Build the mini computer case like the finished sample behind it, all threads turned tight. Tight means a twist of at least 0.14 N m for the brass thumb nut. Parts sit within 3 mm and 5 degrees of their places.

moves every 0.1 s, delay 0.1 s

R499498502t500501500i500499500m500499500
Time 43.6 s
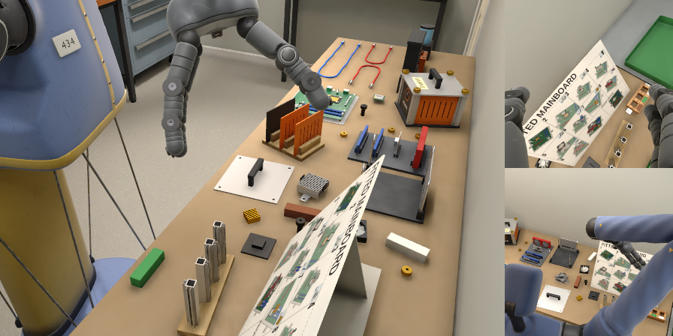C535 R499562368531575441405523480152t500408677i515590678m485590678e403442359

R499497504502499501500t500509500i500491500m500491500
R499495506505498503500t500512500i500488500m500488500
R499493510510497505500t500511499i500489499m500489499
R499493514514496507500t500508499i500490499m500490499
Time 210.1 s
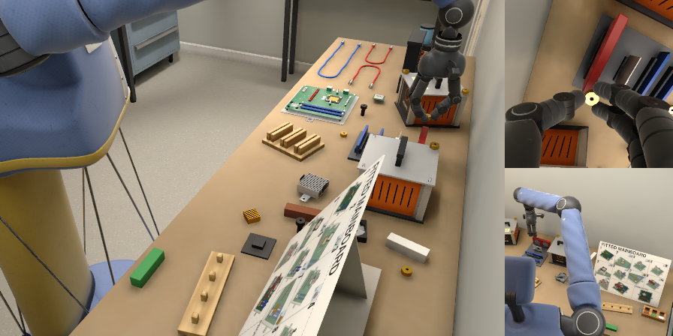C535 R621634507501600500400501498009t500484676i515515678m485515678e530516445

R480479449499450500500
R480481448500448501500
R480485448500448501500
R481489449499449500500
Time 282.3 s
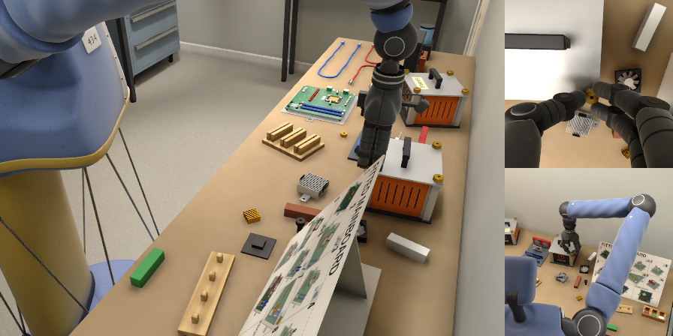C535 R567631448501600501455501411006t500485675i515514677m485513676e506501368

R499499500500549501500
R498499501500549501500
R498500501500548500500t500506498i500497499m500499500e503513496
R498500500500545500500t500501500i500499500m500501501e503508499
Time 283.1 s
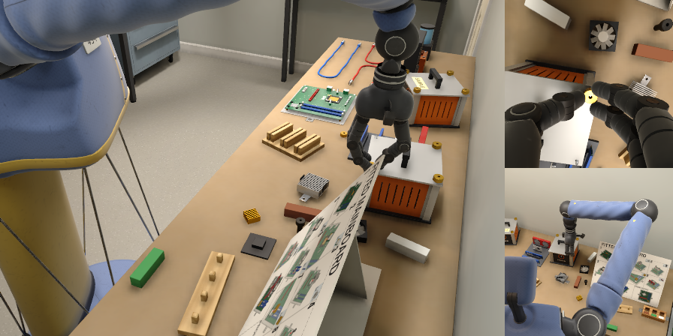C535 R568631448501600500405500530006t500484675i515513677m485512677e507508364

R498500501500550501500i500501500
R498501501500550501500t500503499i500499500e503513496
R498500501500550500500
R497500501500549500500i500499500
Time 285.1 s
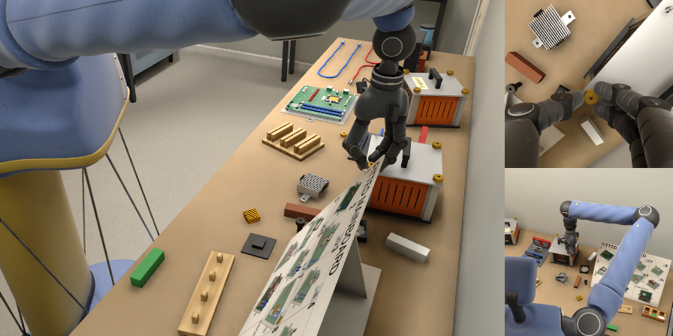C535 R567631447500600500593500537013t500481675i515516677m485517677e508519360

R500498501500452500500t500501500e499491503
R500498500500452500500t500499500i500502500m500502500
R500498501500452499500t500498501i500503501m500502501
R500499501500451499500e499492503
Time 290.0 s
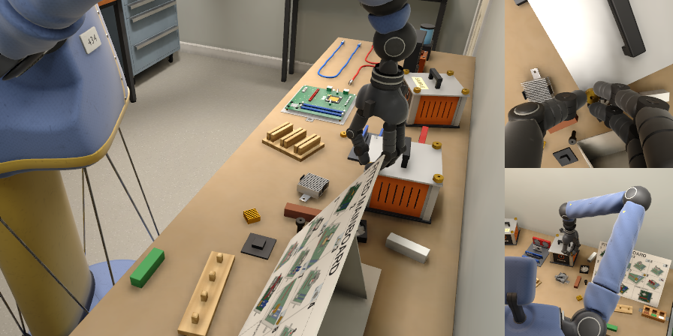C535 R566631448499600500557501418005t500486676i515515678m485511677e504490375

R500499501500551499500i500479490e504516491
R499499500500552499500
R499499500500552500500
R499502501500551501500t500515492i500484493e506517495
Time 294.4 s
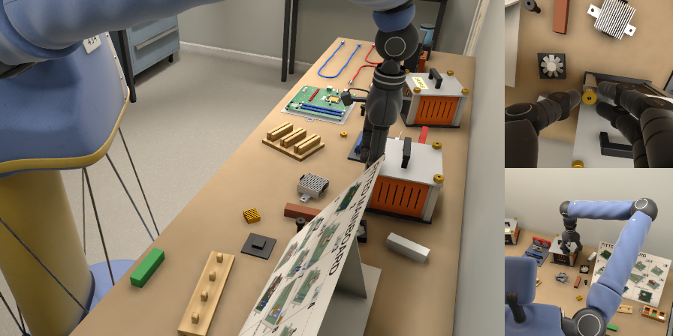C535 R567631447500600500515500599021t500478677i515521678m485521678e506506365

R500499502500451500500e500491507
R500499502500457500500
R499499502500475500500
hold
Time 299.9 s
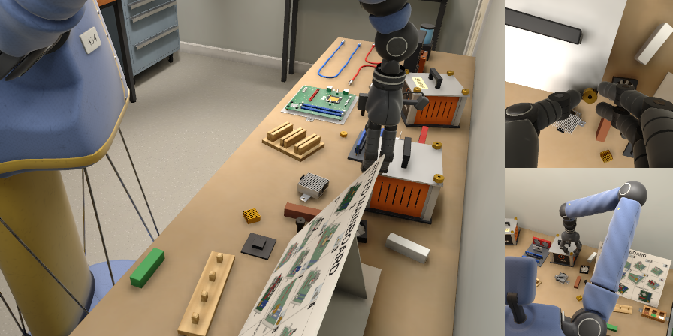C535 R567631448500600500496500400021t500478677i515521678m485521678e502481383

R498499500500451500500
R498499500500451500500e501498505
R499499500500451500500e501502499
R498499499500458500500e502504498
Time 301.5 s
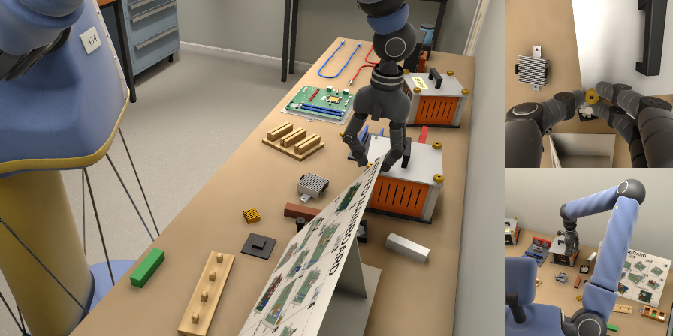C535 R566631447500600500588500453010t500484677i515518678m485516678e501479384

Rm500495500
Rm500495500
Rm500494500
Rm500497499
Rt500509497i500493498m500492496
Rt500519491i500485494m500484492
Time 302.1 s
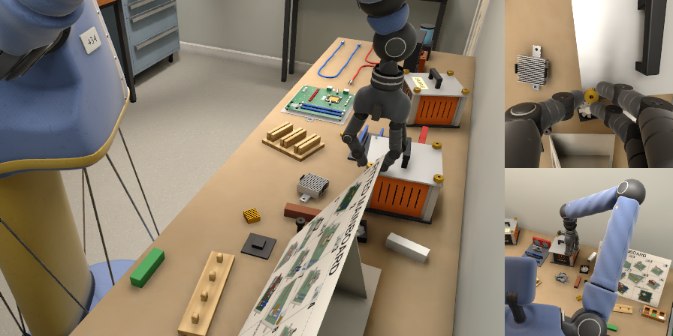C535 R566631447500600500588500453010t500483676i515518678m485512679e501479384

Rt500525487i500480491m500479489
Rt500521489i500484493m500482491
Rt500512495i500489496m500487494
R499501502499504500500i500488496m500490496e504509495
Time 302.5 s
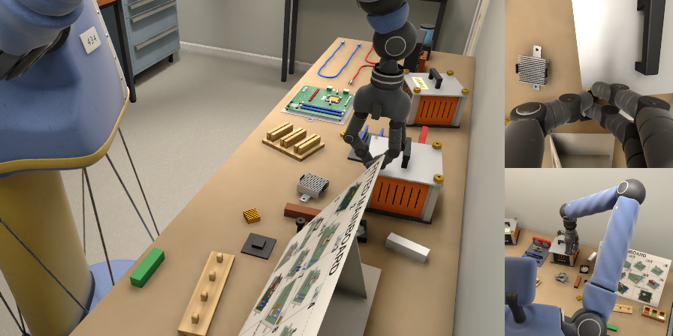C535 R566631447500600500588500453000t500494671i515513676m485504675e501479384

R499501502499522500500t500510495i500488495e509533474
R499502503500542500500t500511495i500487495m500489495e514559454
R499502501501552500500t500512494i500487494m500488494e514568453
R500502501501552499500m500487494
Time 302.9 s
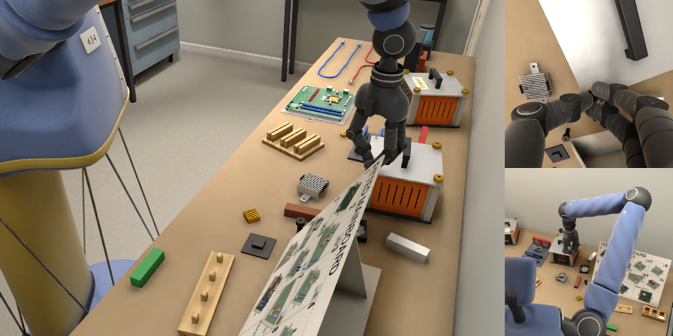C535 R567630448500600499564499423000t500494672i515512677m485505676e504490375

R499502501500547499500t500513493i500486493
R499502502500538500500t500514492m500486493
R499502501500526500500
R498502500500513500500
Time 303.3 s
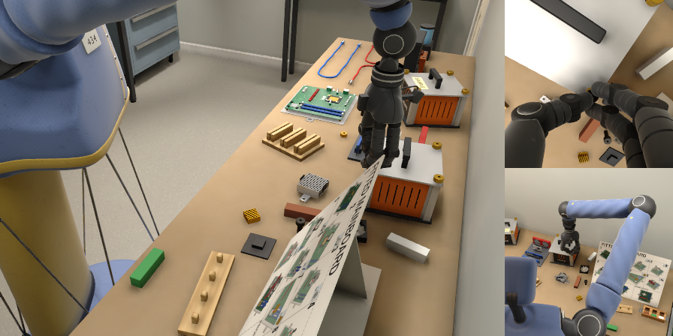C535 R567630448500600500510499401000t500494672i515512677m485505675e506502368

R498502500
hold
Ri500486493
R498501500500502500500t500510494i500488494m500489495
R498498501500500500500t500499500i500497498m500501499
R499497501t500487504i500507501m500513502
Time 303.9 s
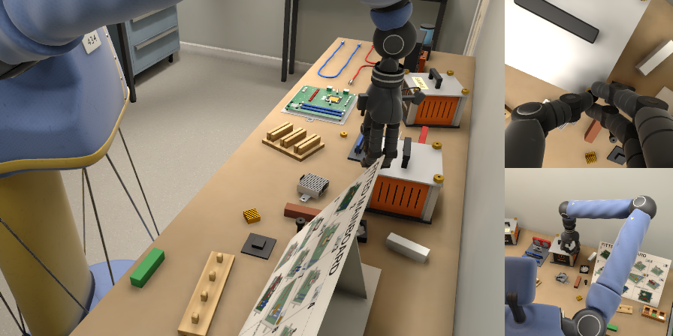C535 R567630448501600500506500400000t500494672i515512677m485505675e506503367

Rt500486505i500506502m500513503
R499494500t500480506i500512502m500520503
R499490499t500489502i500511502m500520503
R499483498t500495500i500510501m500520502
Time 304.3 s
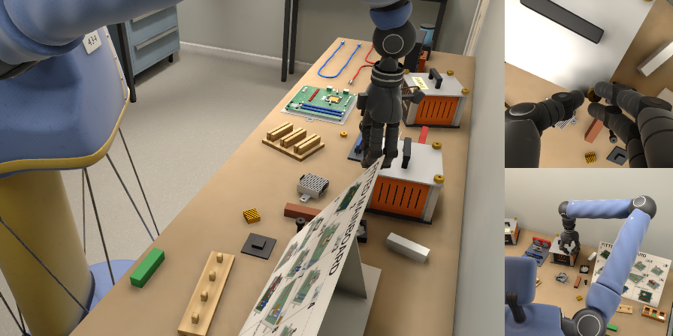C535 R567630449501600500507500400012t500480676i515518678m485511676e506503367

R498476499m500517502
R498478505500503498500i500500499m500512501
R499491513500504496500i500497499m500498500
R501501523501507492500i500496499m500492499
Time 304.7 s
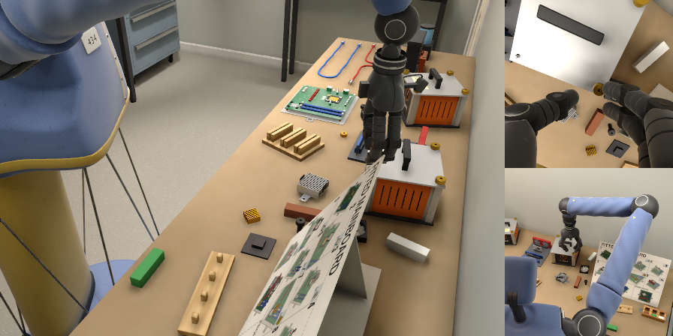C535 R567623449502600501505501400032t500475676i515527679m485531679e504500366

R501505531503510488500i500497500
R500506540505513484500i500498500m500495500e507507505
R499506549508515482500e511509511
R499507555510516484500e516512518
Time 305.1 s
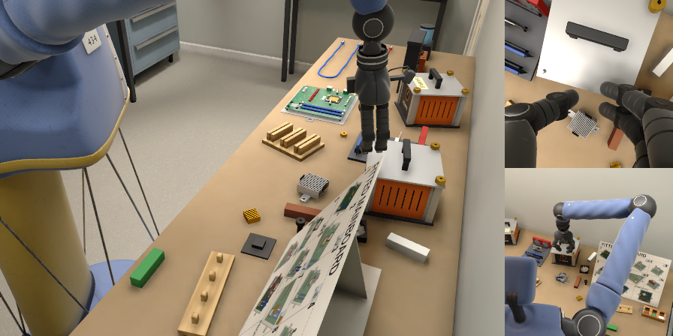C535 R568625461518598503492505400027t500475676i515524678m485524678e506501368

R500510556511517487500e520516523
R502514556511516492500e523518530
R503518556511516497500e525520535
R503521556509516503500
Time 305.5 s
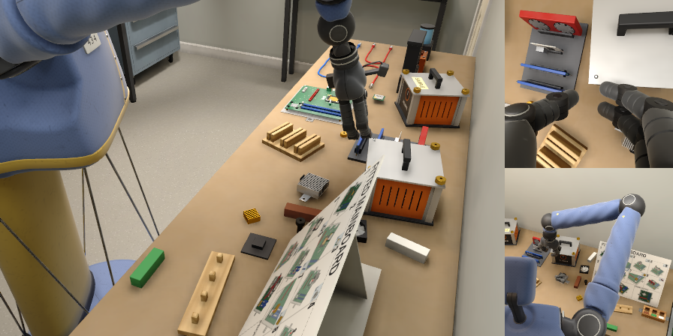C535 R569629484537592510471522407026t500475676i515523678m485523678e514506380

R503524556507516509500
R504525556503516514500
R504526557500517518500
R504524553498516518500e522527570
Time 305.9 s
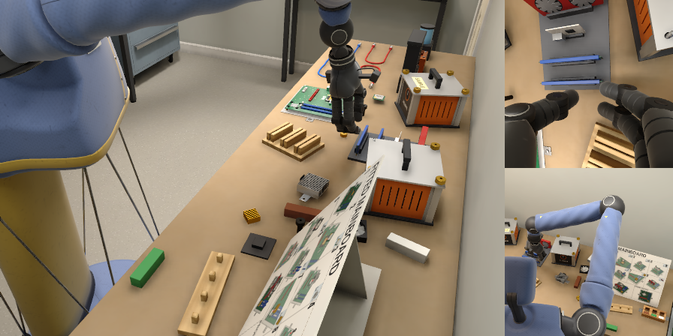C535 R570640508528595510447524419026t500475676i515523678m485523678e526515401

R503522544497513516500e516524565
R502516534496510513500
R501513525497508510500
R500508515498505506500
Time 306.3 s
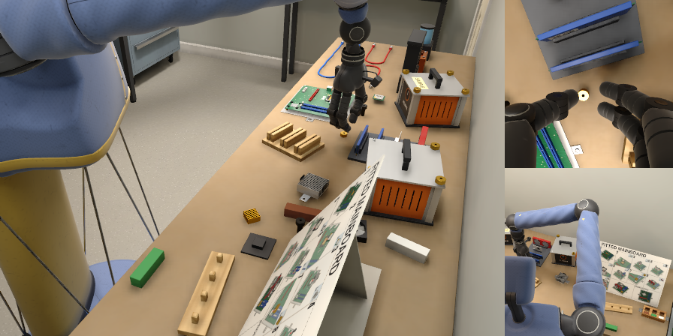C535 R572650527505600502428505431026t500475676i515523678m485523678e533525429

R500505507
hold
hold
R499500501
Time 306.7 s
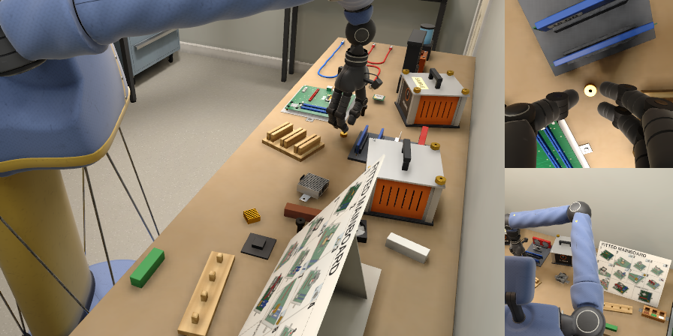C535 R572653530500600500424500435026t500475676i515523678m485523678e534528435

R499507501
R499515501
R499517501500500499500
R499514501t500504500i500496500m500495500
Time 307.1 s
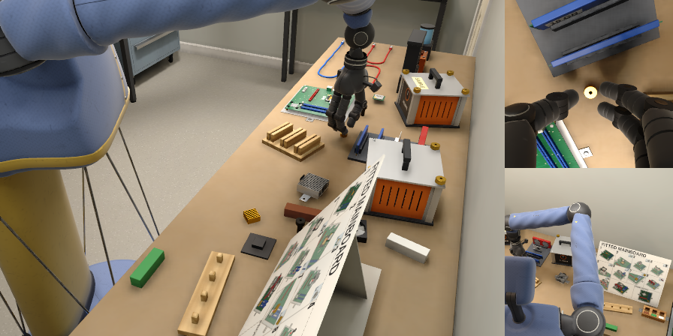C535 R572656530500600500425500434026t500475676i515523678m485523678e534530436

R499507501t500505500i500495500
Ri500495500m500494500
Rt500505500i500495500m500495500
Rt500505500i500495500m500495500
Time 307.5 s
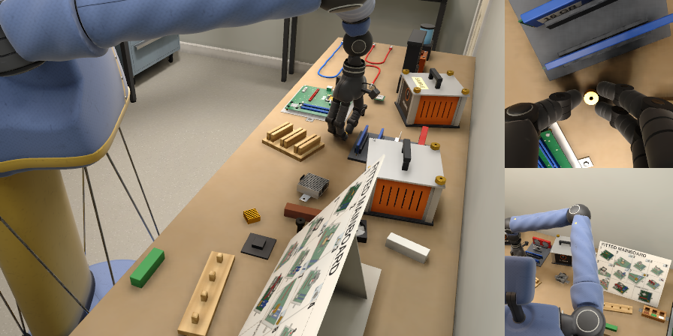C535 R572660531501600500424501434017t500479676i515519678m485519678e535533436

Rt500501500i500499500m500498500
Rt500504498i500497498m500496498
Rt500507496i500494497m500493497
Rt500509496m500493497
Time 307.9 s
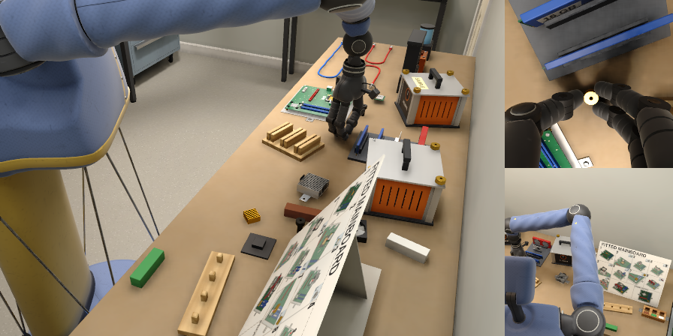C535 R572660531501600500424501434011t500482676i515516678m485516678e535533436

R499494501
R499489500500499500500t500507498
R500485495500493500500i500494498
R500484490500487500500
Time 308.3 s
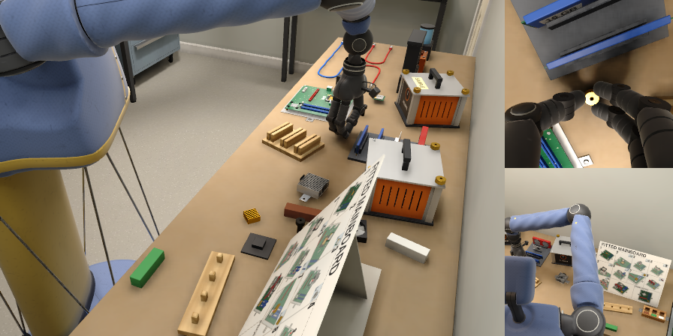C535 R572658530501600500425501434008t500484675i515515677m485515677e535532436

R501481483500479500500
R502478476499472500500
R503473469499464500500e490466480
R503470465500458500500
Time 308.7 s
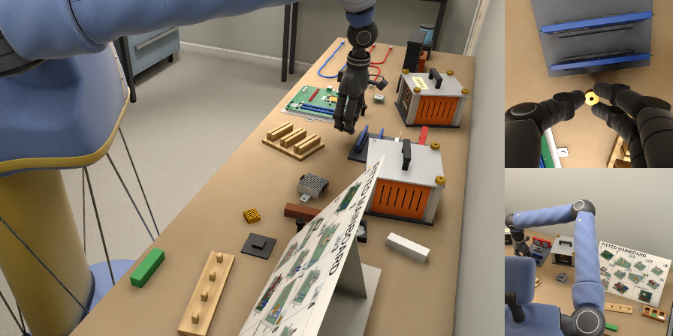C535 R573651523501600500447500415008t500484676i515515677m485514677e533523430

R503469463500456501500
R504470462499454501500
R504472462499454500500
R504473463500455500500
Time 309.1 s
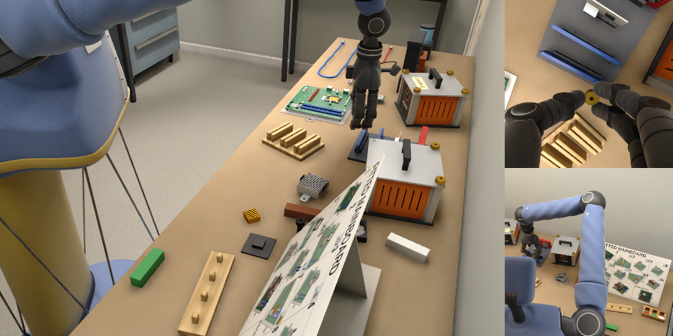C535 R575639507500600500508500400008t500484676i515515677m485514677e527507419

R503476463500455501500e483469481
R503479463499455501500
R503484468499460500500
R503489473500467500500
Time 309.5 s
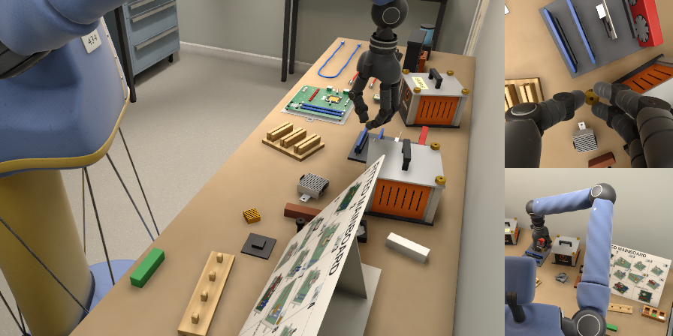C535 R577629491500600500568500427008t500484676i515515677m485514677e519493410

R502493480500475500500
R501495486499483500500
R499498493499491500500
hold
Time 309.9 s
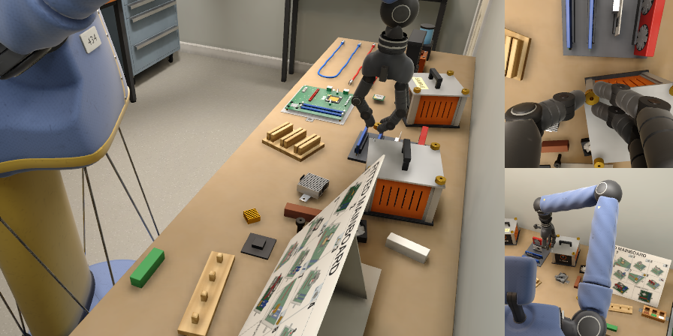C535 R578626481500600500591500458008t500484676i515515677m485514677e515487405

hold
hold
R496502497
R492505492
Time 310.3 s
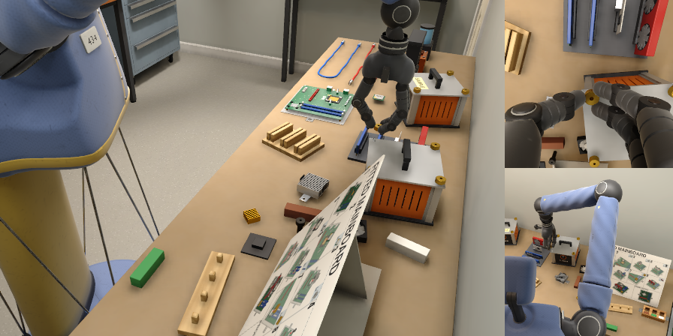C535 R578626481500600500592500460008t500484676i515515677m485514677e514487405

R493505493
R497503498
R499502502
R499502502
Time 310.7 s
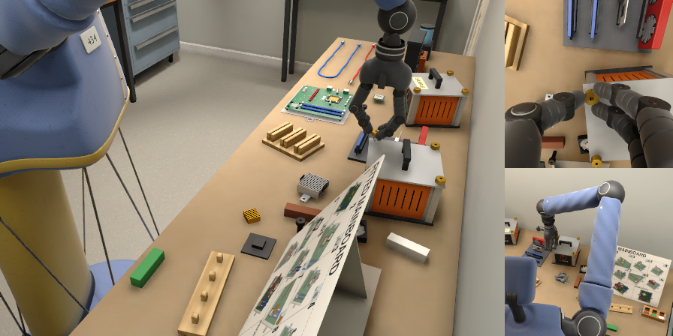C535 R576629478500600500592500460008t500484676i515515677m485514677e514488402

R499503502500499500500
R499503501
R499502501
R499502501
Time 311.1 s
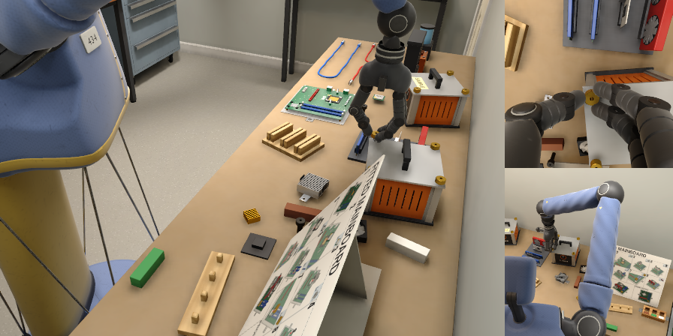C535 R576630478500600500592500461008t500484676i515515677m485514677e515489403

R499503501
R498504501500504500500
R499503501500521500500
R499502501500539500500
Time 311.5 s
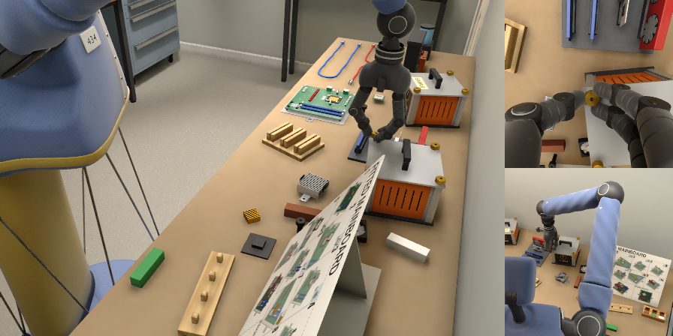C535 R576631479500600500590500456007t500485675i515515677m485514677e515490403

R499502500500549500500e507519491
R499502501500551500500
R499502501500551500500
R500500501500552500500
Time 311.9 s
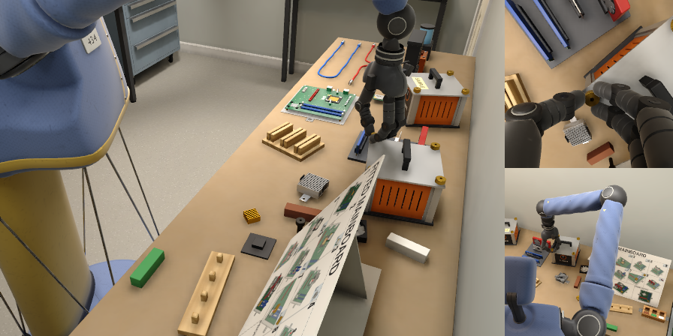C535 R576632479500600500541500409007t500484676i515514677m485514677e517496399

R501498501500552500500e506519492
R500499501500551500500
R500498501500551500500
R500499500500550500500e505517494
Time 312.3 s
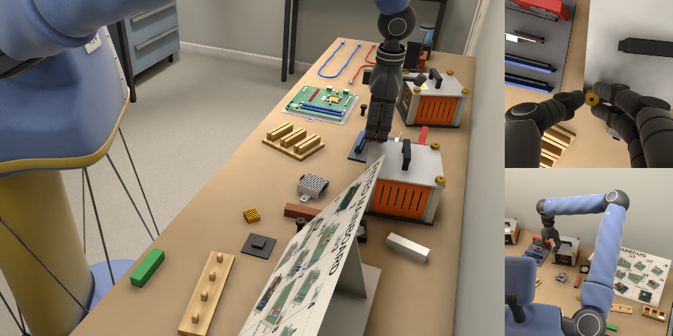C535 R577632479500600500467500406007t500484676i515514677m485514677e519503394

R500499500500551500500
R499498500500551500500
R499499500500551500500
R499499500500551500500e504515496
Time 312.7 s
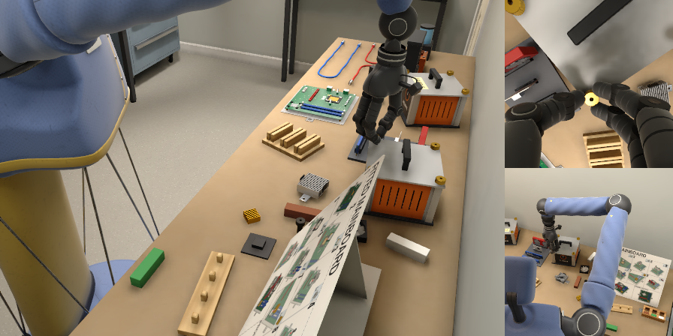C535 R577632478500600500412500453007t500484676i515514677m485514677e521510391

R499498500500551500500t500508497i500496500m500495499
R498498500500550500500
R498499500500551501500
R498499500500551500500e503514497
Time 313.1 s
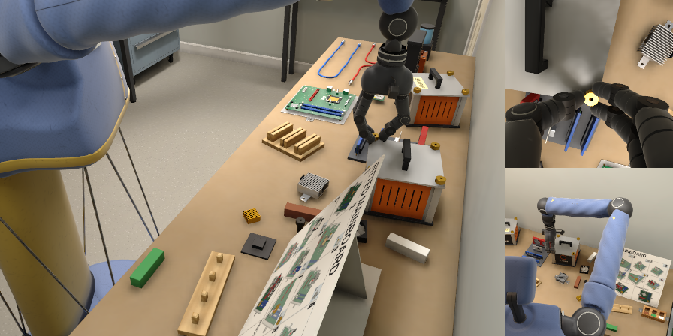C535 R577632478500600500403500525007t500483676i515513677m485513677e522516388

R498499500499550500500
R497499501500550500500
R497499501500550500500t500507497i500497499e502514496
R497499500500548500500i500498499m500497499
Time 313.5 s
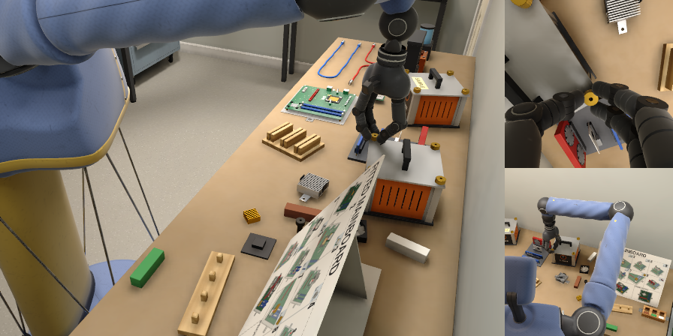C535 R577632477500600500445500584007t500483676i515513678m485513678e523522386

R497499501500547500500
R498499501500546500500e502509499
R497499502500545500500i500497498m500496498e500494503
R497499502500545500500i500496498m500495498
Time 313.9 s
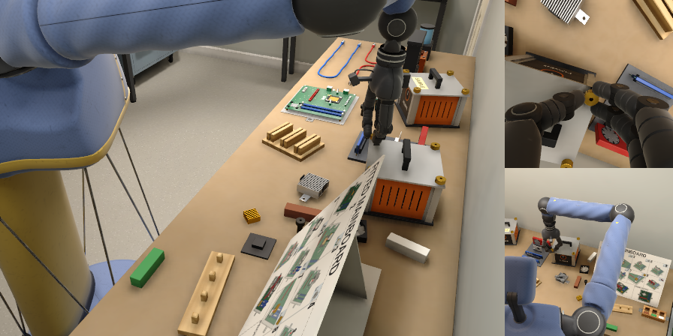C535 R577632477500600500511500599008t500484676i515514677m485513678e523526385

R498498502500545500500t500508497i500495499m500494498e501505500
R498499502500545500500i500495499
R498498502500545500500e501501502
R498499502500546500500e500494503
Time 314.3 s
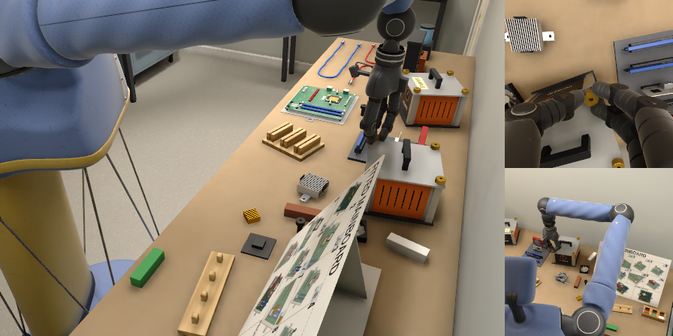C535 R576632477500600500569500572007t500484676i515513677m485513678e523526385

R498499502500547500500
R498499502500547500500e502510499
R499499502500535500500t500507497i500496498m500495498
R499499502500515500500
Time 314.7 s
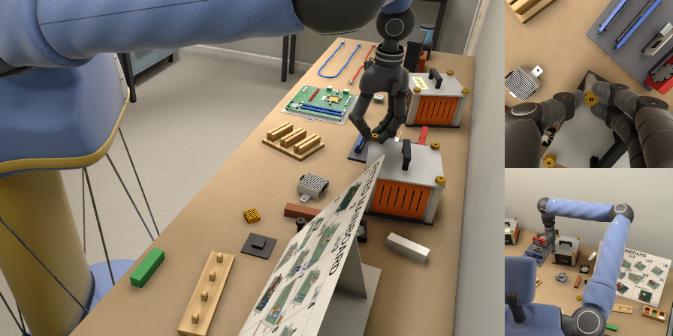C535 R576632478500600500599500514007t500484676i515513677m485513678e523525385

hold
R499498501500500500500
Ri500496499
R499498501500501500500t500503499i500498499m500498499e500497502
R499497502t500499500i500501500m500501500e499492503
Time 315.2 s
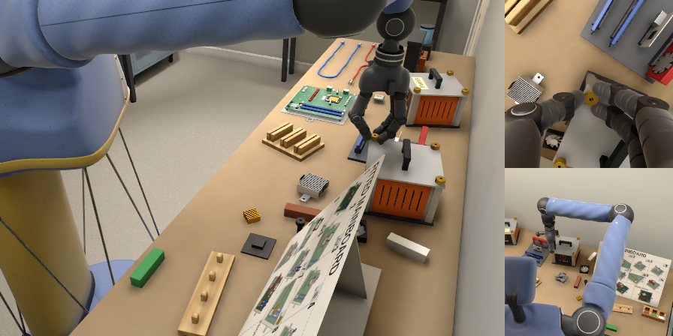C535 R576632478500600500600500507007t500484676i515513677m485513678e524526385

R499497501500488500500t500498500i500502500m500502500e498483506
R500497501500470500500t500497500i500503500m500503500
R500498500500458500500t500497500i500503500m500504500e498487504
R500499500500453500500
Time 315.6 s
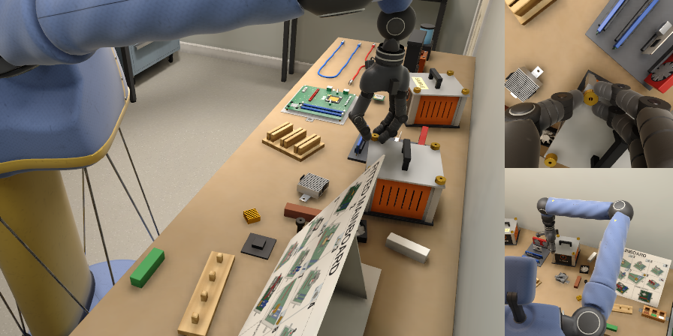C535 R576631478500600500597500526013t500481676i515516677m485516678e523520387

R500498500500451500500i500502500m500502500e498488504
R500498501500450500500i500502500m500502500
R500498501500449500500t500499500i500502500m500502500e498488505
R500499501500449500500i500502501
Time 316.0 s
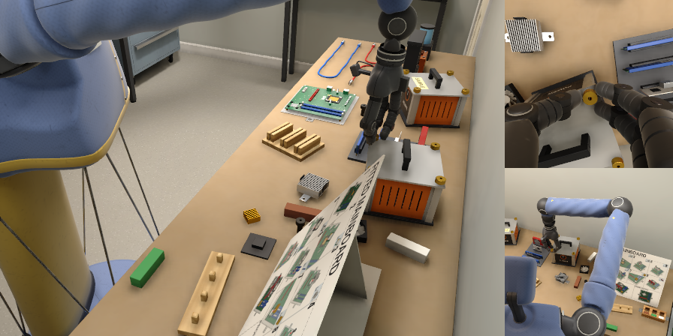C535 R577631478500600500556500583017t500479676i515518677m485519678e522514389

R500498500500449500500e497487506
R500499501500450500500
R500498502500453500500
R499498502500454500500
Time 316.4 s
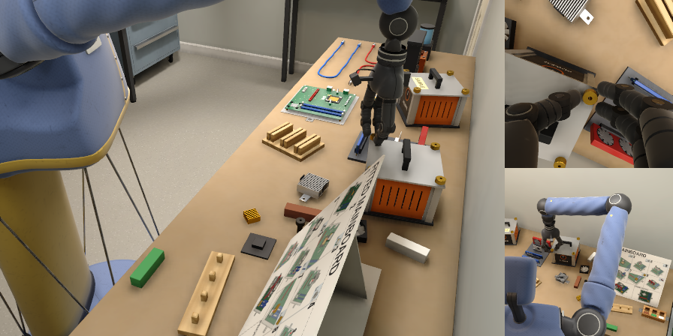C535 R577631477500600500486500599020t500478676i515520678m485520678e520509391

R499499502500455500500
R499499501500454499500
R500498502500451499500
R499498502500450500500
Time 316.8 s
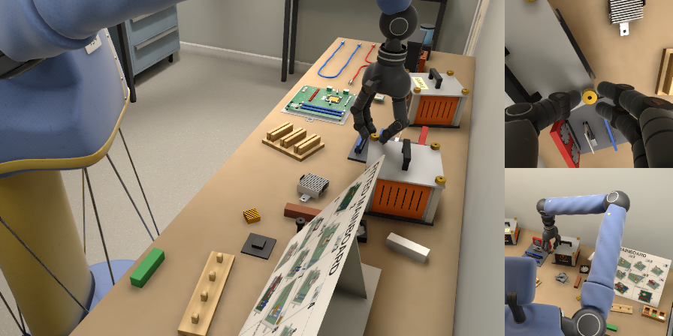C535 R577631478500600500427500568020t500478676i515520678m485520678e519504394

R499498502500450500500e498487510
R499499502500450500500
R498499502500449500500e497485512
R498499502500449500500
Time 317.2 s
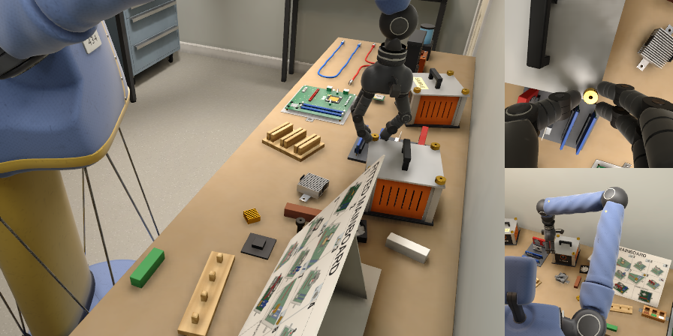C535 R577631478500600500400500501020t500478676i515520678m485520678e518498398

R499497502500449500500
R499498502500448500500e495484513
R498498501500448499500
R497499501500448499500
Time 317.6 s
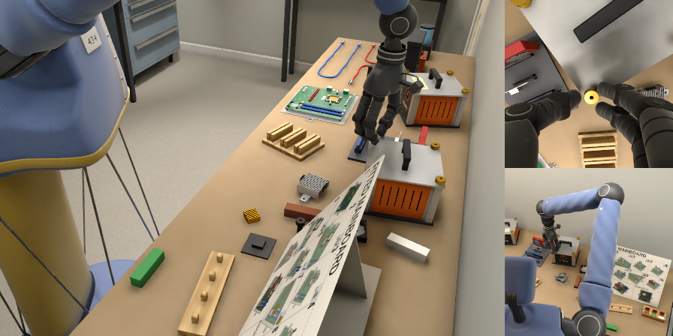C535 R577631479500600500427500432020t500478676i515520678m485520678e516491403

R498499501500448500500e495485515
R498498501500447500500
R498498501500447500500
R498498500500447500500e495486518
